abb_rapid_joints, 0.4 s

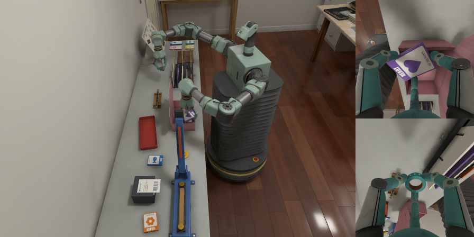R joints 113 50 -109 77 -104 110 9, 546 -363 161, -1 13 -99, -94 33 5, 39, tips 0 -25 146, 25 14 146, -24 14 146. L joints 95 39 -84 103 -124 120 37, 489 181 124, -1 -2 -100, 97 23 -1, 77, tips 0 45 147, 41 -24 146, -40 -24 146. Torso joints 263. Base. Camera 748 1263 1175, -13 -71 -69, -97 24 -7
T_ROB_R: MoveAbsJ [113.0,50.3,-108.9,76.7,-104.3,109.5,8.5], vmax, fine, tool0;
T_ROB_R: g_MoveTo 38.7;
T_ROB_R: Set_thumb [0.0,-25.4,146.3];
T_ROB_R: Set_index [25.1,14.4,146.2];
T_ROB_R: Set_middle [-23.8,14.0,146.0];
T_ROB_L: MoveAbsJ [95.0,38.9,-83.5,103.0,-124.3,120.4,37.2], vmax, fine, tool0;
T_ROB_L: g_MoveTo 76.6;
T_ROB_L: Set_thumb [0.0,45.0,146.7];
T_ROB_L: Set_index [40.7,-24.3,146.3];
T_ROB_L: Set_middle [-40.0,-23.7,146.4];
Set_torso [263.2];
Set_base [0.0,0.0,0.0];

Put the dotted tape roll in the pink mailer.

T_ROB_R: g_MoveTo 24.2;
T_ROB_R: Set_thumb [0.0,-16.6,143.0];
T_ROB_R: Set_index [12.4,7.9,141.9];
T_ROB_R: Set_middle [-12.3,7.4,141.9];
T_ROB_L: MoveAbsJ [96.4,32.7,-86.1,101.6,-122.8,117.8,24.1], vmax, fine, tool0;
T_ROB_L: g_MoveTo 61.6;
T_ROB_L: Set_thumb [0.0,40.8,146.3];
T_ROB_L: Set_index [24.7,-20.0,143.4];
T_ROB_L: Set_middle [-24.0,-19.3,143.5];
Set_base [0.0,-0.1,0.0];
